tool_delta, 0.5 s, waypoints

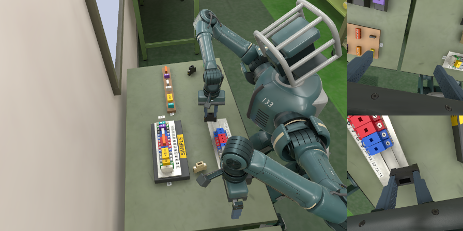R 101 927 867, -1 100 0, -100 -1 5, 29. L 109 749 382, 0 100 1, -8 -1 100, 110. Base. Camera 1028, -5 73 68, 100 7 0

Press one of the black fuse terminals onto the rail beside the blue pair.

R529462527501500483490 L500500500 B500500500
